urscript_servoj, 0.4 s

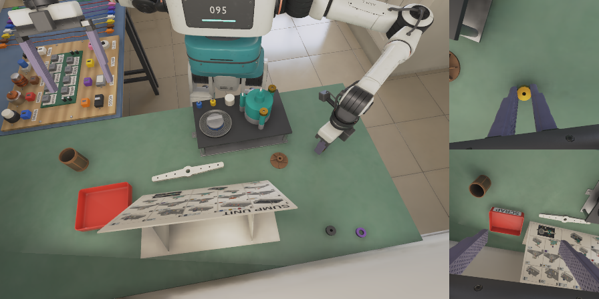R joints 151 75 -112 117 -72 91 -154, 418 -320 1124, 46 14 -88, -30 95 0, 128. L joints 81 75 -89 112 -95 84 -98, 399 371 822, 0 0 -100, -71 71 -1, 22. Torso joints 303. Base. Camera 800 94 1572, -44 -7 -90, -9 100 -3
servoj([2.6338, 1.3101, -1.9483, 2.0351, -1.2512, 1.5806, -2.6953]) # right
rq_move(0) # right
servoj([1.4161, 1.3104, -1.5472, 1.9550, -1.6551, 1.4637, -1.7062]) # left
rq_move(211) # left
set_torso([0.303])
set_base([0.000, 0.000, 0.0000])

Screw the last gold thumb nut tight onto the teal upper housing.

servoj([1.5410, 1.3000, -1.4321, 1.9799, -1.5358, 1.6746, -1.6298]) # left
rq_move(231) # left
set_base([0.000, 0.000, -0.0001])
